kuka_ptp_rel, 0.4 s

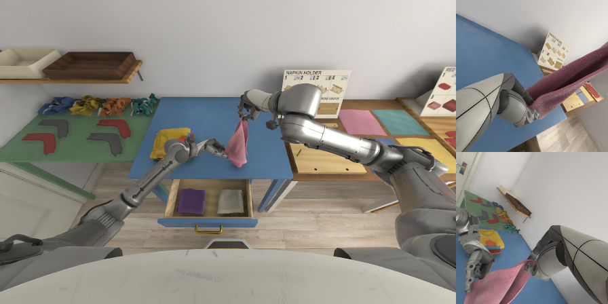R joints 43 50 -48 135 32 -60 44, 577 -57 1111, 27 26 -93, 68 63 38, 0, tips 17 42 133, 18 58 134, 7 48 68, -11 47 60. L joints 17 29 -34 110 65 -48 54, 540 8 910, -32 -86 -38, -94 24 25, 0, tips 17 -42 134, 18 -59 135, 7 -49 68, -11 -47 60. Torso joints 812. Base. Head 0 54. Camera 129 -1 1500, 58 0 -81, 0 -100 0

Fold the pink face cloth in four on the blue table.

R: PTP_REL {A1 -1.93, A2 -2.15, A3 -0.35, A4 1.80, A5 -7.34, A6 -5.46, A7 4.45}
L: PTP_REL {A1 -1.73, A2 2.06, A3 0.03, A4 7.44, A5 -14.93, A6 -3.90, A7 5.46}
L: SET_thumb({thumb_x 0.5, thumb_y -1.2, thumb_z -0.6})
L: SET_index({index_x -0.1, index_y 1.2, index_z -0.1})
